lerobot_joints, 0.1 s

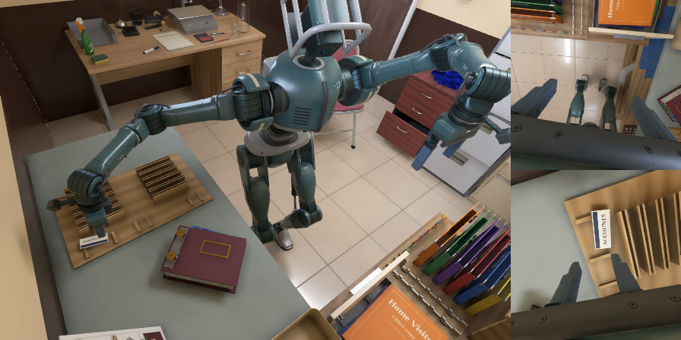R joints 117 118 -108 77 -112 92 44, 140 -746 115, -8 -13 -99, -99 -10 9, 45. L joints 132 15 -112 68 -49 98 -133, 492 86 420, 0 0 -100, 0 -100 0, 110. Torso joints 399. Base. Camera 737 -584 889, -59 36 -73, 44 89 8
{"right_j1.pos": 117.4, "right_j2.pos": 118.0, "right_j3.pos": -108.3, "right_j4.pos": 76.6, "right_j5.pos": -112.4, "right_j6.pos": 91.7, "right_j7.pos": 44.1, "right_grip.pos": 41, "left_j1.pos": 132.3, "left_j2.pos": 15.2, "left_j3.pos": -112.2, "left_j4.pos": 67.6, "left_j5.pos": -49.3, "left_j6.pos": 98.1, "left_j7.pos": -132.8, "left_grip.pos": 100, "t1.pos": 398.6, "forward.pos": 0.0, "left.pos": 0.0, "turn_left.pos": 0.0}

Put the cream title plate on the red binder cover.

{"right_j1.pos": 117.9, "right_j2.pos": 118.7, "right_j3.pos": -110.4, "right_j4.pos": 73.8, "right_j5.pos": -112.0, "right_j6.pos": 89.3, "right_j7.pos": 47.3, "right_grip.pos": 41, "left_j1.pos": 132.3, "left_j2.pos": 15.2, "left_j3.pos": -112.2, "left_j4.pos": 67.5, "left_j5.pos": -49.3, "left_j6.pos": 98.1, "left_j7.pos": -132.8, "left_grip.pos": 100, "t1.pos": 398.6, "forward.pos": 0.0, "left.pos": -0.1, "turn_left.pos": 0.0}
